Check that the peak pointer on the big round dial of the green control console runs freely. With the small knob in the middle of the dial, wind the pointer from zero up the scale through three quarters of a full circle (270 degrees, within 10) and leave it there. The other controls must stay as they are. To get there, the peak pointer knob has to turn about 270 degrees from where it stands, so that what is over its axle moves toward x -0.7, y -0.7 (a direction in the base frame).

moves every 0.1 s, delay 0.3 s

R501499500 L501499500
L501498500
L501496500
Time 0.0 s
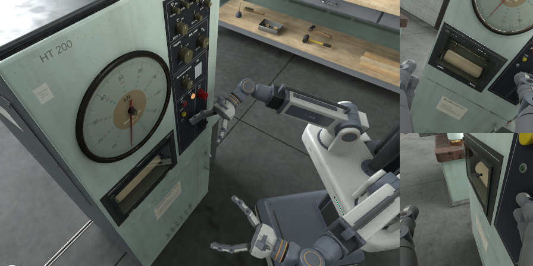C552 R503706415431537437434505575126t500425646i512574647m488574647e569689449 L517699320413507549542456580126t500575645i512426647m488426647e592698303

Re500499500 L501493500e500495500
Re500498500 L501491500e500492500
Re501498500 L501488500e499488501
Re501498500 L501486500e500487500
R501500500e501498500 L501484500e500485500
Re501497500 L501482500e500483500
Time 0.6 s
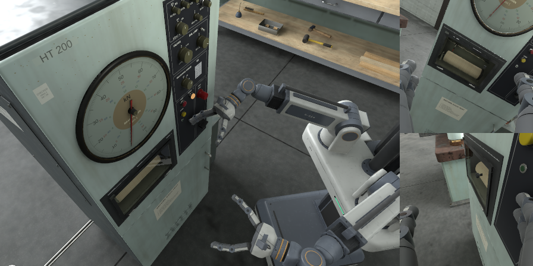C552 R503706415431537437434505575126t500425646i512574647m488574647e569689449 L517696320413507550542456580126t500575645i512426647m488426647e592695303

Re501496500 L501480500e500481500
Re500496500 L501479501e500481500
Re500496500 L501478501e500479500
Re500495500 L501477500e500479500
Re500496500 L500477500e499478500
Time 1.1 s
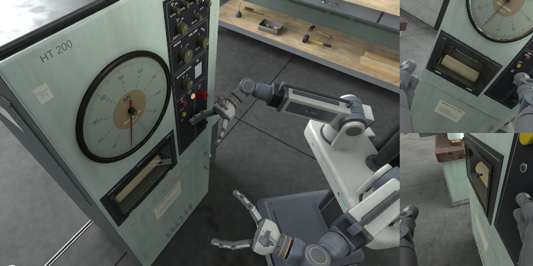C552 R503706415431537437434505575126t500425646i512574647m488574647e570687449 L517688320413507549542456580126t500575645i512426647m488426647e592687303

Re500495500 L500477500e500479500
Re500496500 L501477500e500479500
R500499501e500496500 L501479500e500481500
Re499495500 L501481500e500482500
Re500495500 L501482500e500482500
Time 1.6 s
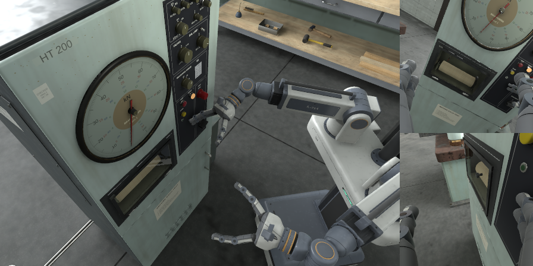C552 R503706415431537437434505575126t500425646i512574647m488574647e570685449 L517676320413507549542456580126t500575645i512426647m488426647e592675303

R501498500e500494500 L501482500e501483500
Re500495500 L501484500e500485500
Re500496500 L501487501e500487500
L501489501
Re500498500 L501491500e500493500
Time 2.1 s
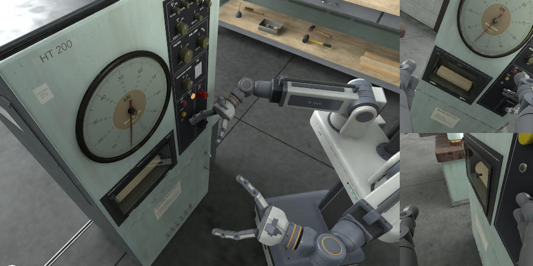C552 R503706415431537437434505575126t500425646i512574647m488574647e570682449 L517666320413507549542456580126t500575645i512426647m488426647e592665303

R501498500 L501493500
hold
hold
hold
L496496504503500499500t500496500i500504500m500504500
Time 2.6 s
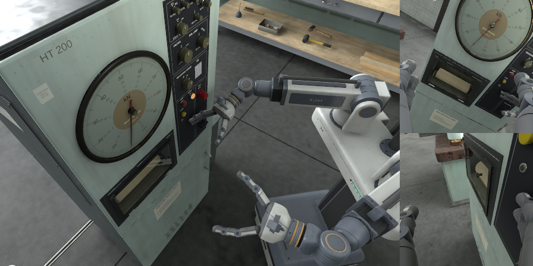C552 R503706415431537437434505575126t500425646i512574647m488574647e570681449 L517661320413507549542456580126t500575645i512426647m488426647e592660303

L490493509507500497500t500493503i500506502m500506502
L484490515510500494500t500497500i500503500m500503500
L481488519513500493500t500493499i500504499m500504499
L478486521515501492500t500493498i500504499m500504499
L476485522516501491500t500491499i500506499m500506499
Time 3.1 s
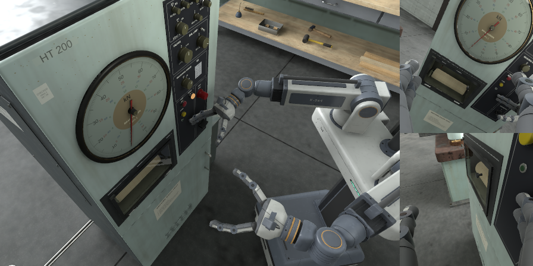C552 R503706415431537437434505575126t500425646i512574647m488574647e570681449 L514660322414507550540450576124t500571647i512430647m488430647e590660304

L475484523517500491500t500496501i500502501m500502501
L475484523517500491500t500491503i500510502m500510502
L475484523517501491500t500498500i500506500m500506500
L475485523516501491500t500494499i500510499m500510499
L475485523516500491500t500495498i500508499m500508499
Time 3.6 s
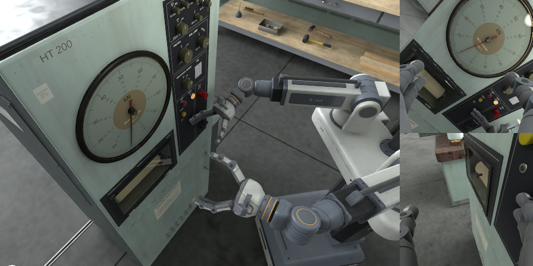C552 R503706415431537437434505575126t500425646i512574647m488574647e570681449 L501653334415506553530424558108t500561646i512436647m488436647e578654311

L475485523517500491500t500494499i500510499m500510499
L476485523517501491500t500494500i500504500m500504500
L476485523516501491500t500494500i500505500m500505500
L475485523516501491500t500493500i500505500m500505500
L475486523516501491500
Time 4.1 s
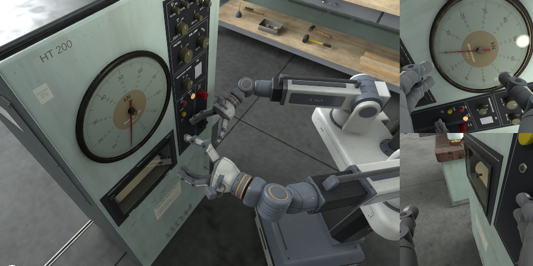C552 R503706415431537437434505575126t500425646i512574647m488574647e570681449 L487646347417504555516406531085t500552646i512451647m488451647e563649319

L475487522516501491500t500499500i500504500m500504500
L476487521516501491500t500499500i500502500m500502500
L478489520515502491500
L482491516512501493500t500498500i500504500m500504500
L487493512509501495500t500490499i500509499m500509499
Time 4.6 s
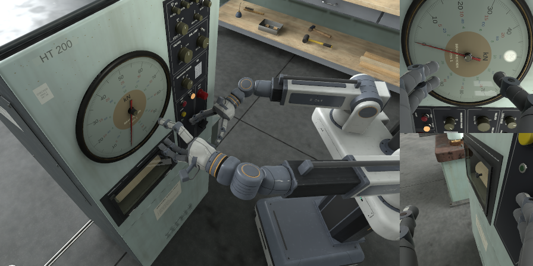C552 R503706415431537437434505575126t500425646i512574647m488574647e570681449 L473639359418502558499400501073t500546646i512456647m488456647e549644327

L492495508506501497500t500499500i500499500m500499500
L497497504i500497500m500497500
hold
L502498500500500500500
hold
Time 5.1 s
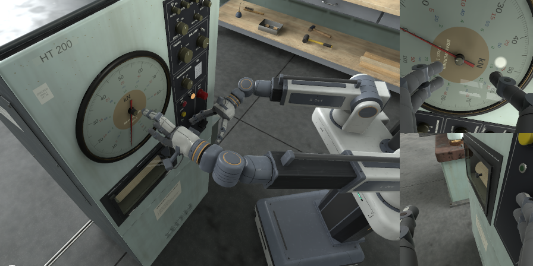C552 R503706415431537437434505575126t500425646i512574647m488574647e570681449 L464636366420500560488402484064t500541645i512460646m488460646e539641332

hold
hold
hold
L502498499
L503497499
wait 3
L497500504t500493500i500508500m500508500
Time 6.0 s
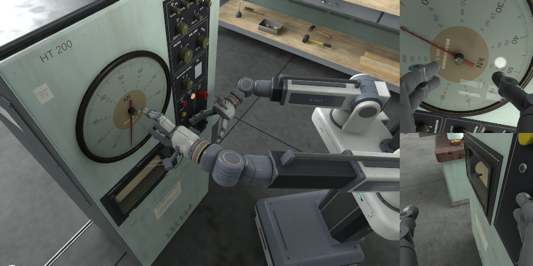C552 R503706415431537437434505575126t500425646i512574647m488574647e570681449 L465635366420500560488402484070t500544646i512457646m488457646e539641333

L493502507500499499500t500488500i500512500m500512500
L491504509t500488500i500512500m500512500
L492503508500500500500t500488500i500512500m500512500
L492502508t500488500i500512500m500512500
L492502508t500496499i500503500m500503500
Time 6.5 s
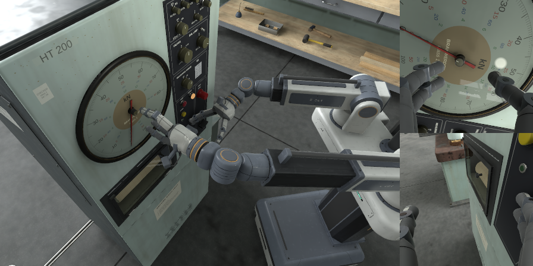C552 R503706415431537437434505575126t500425646i512574647m488574647e570681449 L463636368419500559487402484054t500536646i512465646m488465646e537641334

L492501507t500488496i500508498m500508498
L493500506t500498500i500501500m500501500
L494499506t500490497i500508498m500508498
L494499506t500502502i500501501m500501501
L495499505t500496499i500504499m500504499
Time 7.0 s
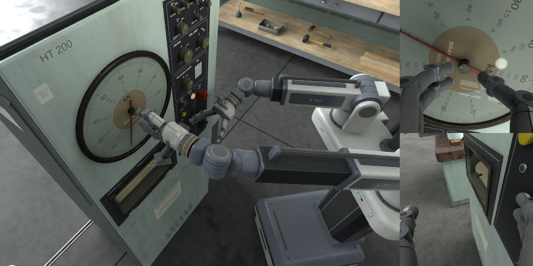C552 R503706415431537437434505575126t500425646i512574647m488574647e570681449 L458638372420500559488402484027t500521644i512477646m488477646e532643338

L495498504t500490497i500508498m500508498
L496498504t500497501i500503501m500503501
L497498503t500500502i500501502m500501502
L498499502t500501503i500501502m500501502
L499499502t500504501i500504500m500504500
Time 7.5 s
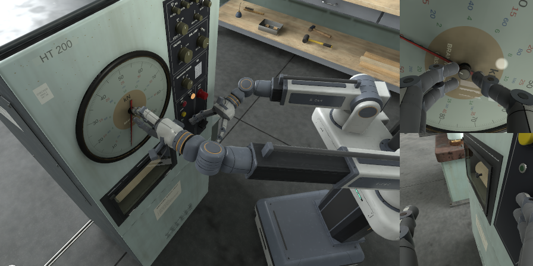C552 R503706415431537437434505575126t500425646i512574647m488574647e570681449 L454638375420500560488402484012t500513643i512484645m488484645e528643340

L500498501i500505500m500505500
Lt500503500i500505500m500505500
Lt500499500i500501500m500501500
Lt500490497i500506497m500506497
L501498500t500482492i500512494m500512494
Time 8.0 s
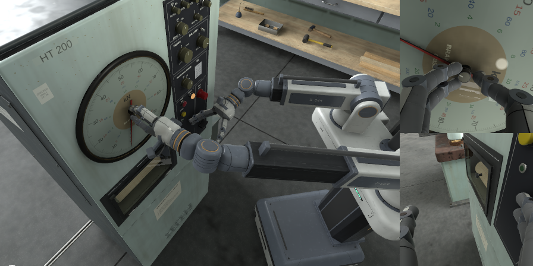C552 R503706415431537437434505575126t500425646i512574647m488574647e570681449 L452638376420500559488402484014t500518645i512487647m488487647e527643341

Lt500478489i500517492m500517492
hold
Lt500481491i500516493m500516493
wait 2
L502498499494500505500i500516493
L502498500486500511500
L503498500475500518500
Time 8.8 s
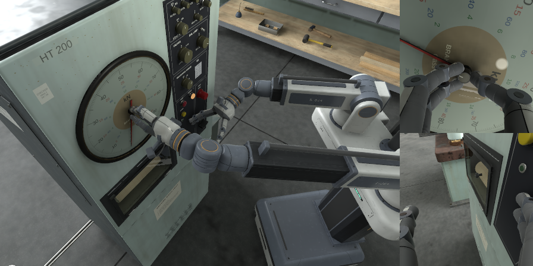C552 R503706415431537437434505575126t500425646i512574647m488574647e570681449 L452638376420500559488402484006t500512644i512489646m488489646e527643341

L503498500466500525500
L503498500460500530500
L503499500457500532500
L503499500455500533500
L503499500455500533500
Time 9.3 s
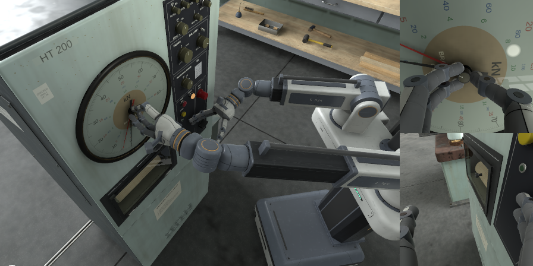C552 R503706415431537437434505575126t500425646i512574647m488574647e570681449 L452638377420501559513402518006t500512644i512489646m488489645e527642341

L502499500455500533500
L502499500455500533500
L502500499455500534500
L502500499455501534500
L502499499454500533500
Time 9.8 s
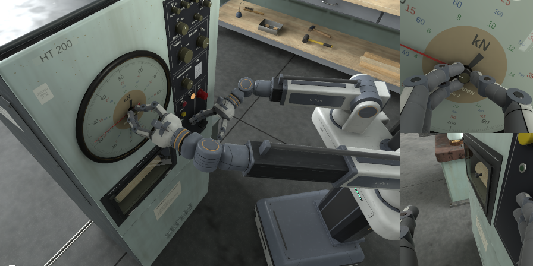C552 R503706415431537437434505575126t500425646i512574647m488574647e570681449 L453639377419501559556467576006t500512644i512489646m488489645e527643342

L502499499454500533500
L502499499455500533500
L502499498455500533500
L501499498455500533500
L501499498455500533500
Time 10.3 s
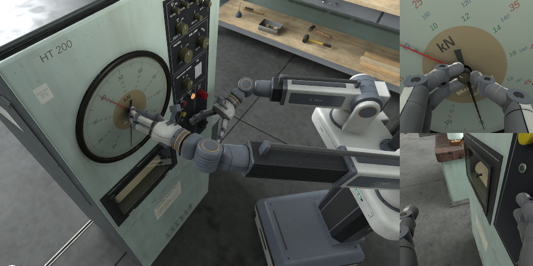C552 R503706415431537437434505575126t500425646i512574647m488574647e570681449 L453639377419501559546565561006t500512644i512489646m488489646e527643342

L501498498454500533500
L501498498454500533500
L502498498455500533500
L502498499455500533500
L502497499456500532500
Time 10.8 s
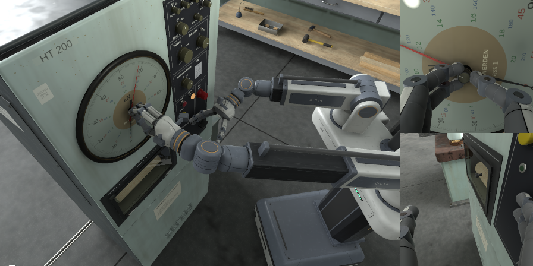C552 R503706415431537437434505575126t500425646i512574647m488574647e570681449 L452640376419500559491599487006t500512644i512489646m488489646e527644341

L502497499459500530500
L502497499468500523500
L502498499478500516500
L502498499489500508500
L502498499497500503500
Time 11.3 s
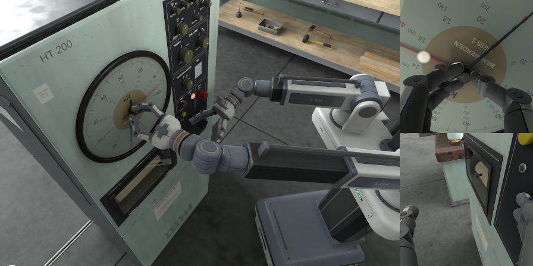C552 R503706415431537437434505575126t500425646i512574647m488574647e570681449 L452639376419500559446540426006t500512644i512489646m488489646e527643341

hold
L502498499500500500500
hold
hold
hold
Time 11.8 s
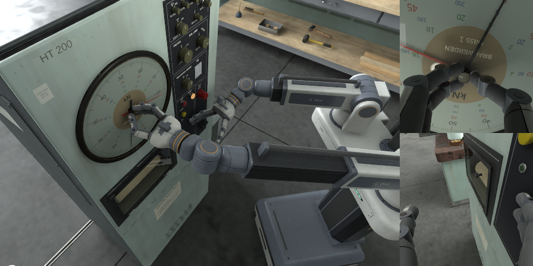C552 R503706415431537437434505575126t500425646i512574647m488574647e570681449 L452639376419500559441516420006t500512644i512489646m488489646e526643341

Lt500486493i500513495m500512495
L503498498t500495498i500504499m500504499
L505498497t500501500i500499500m500499500
Lt500502500i500498500m500498500
L505498497t500503499i500497499m500497499
L508499495t500504499i500497499m500496499
L510499493t500513501i500487500m500486500
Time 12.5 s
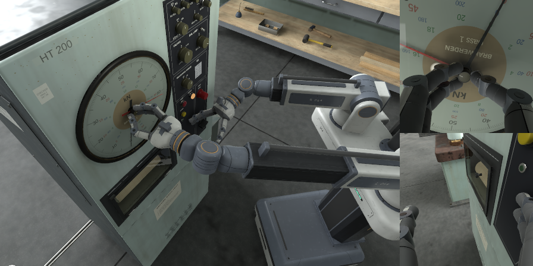C552 R503706415431537437434505575126t500425646i512574647m488574647e570681449 L452639376419500559441516420010t500514644i512487647m488488646e527643341

L516498490t500515502i500484501m500484501
L523498485
L529498480t500507500i500493500
L531498478t500503500m500497500
L529498480
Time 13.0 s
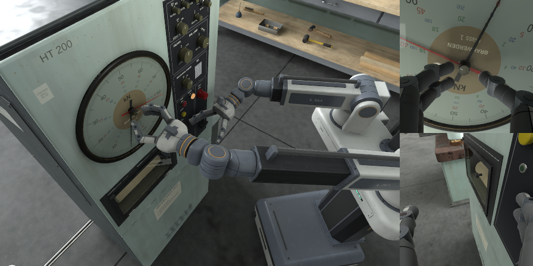C552 R503706415431537437434505575126t500425646i512574647m488574647e570681449 L458639372419500559442516420036t500527645i512474647m488474646e531643338

L526498482m500499500
L519499487
L513499491
L507499496
hold
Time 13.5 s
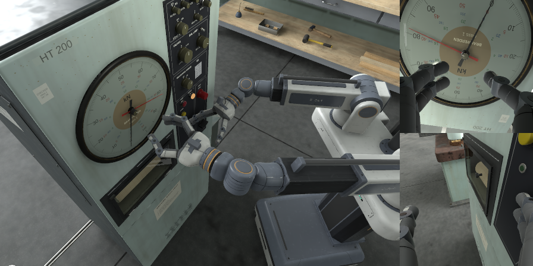C552 R503706415431537437434505575126t500425646i512574647m488574647e570681449 L472639361419500559442516420045t500532645i512469646m488470646e545644329

hold
hold
hold
hold
hold
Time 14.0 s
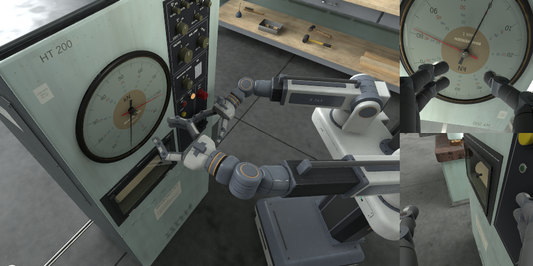C552 R503706415431537437434505575126t500425646i512574647m488574647e570681449 L474639360419500559442516420045t500532645i512469646m488469646e548644328

hold
hold
hold
hold
hold
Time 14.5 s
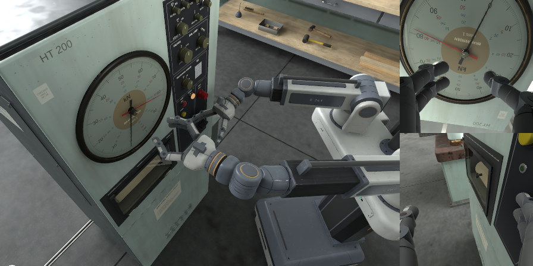C552 R503706415431537437434505575126t500425646i512574647m488574647e570681449 L474639360419500559442516420045t500532645i512469646m488469646e548644328

done
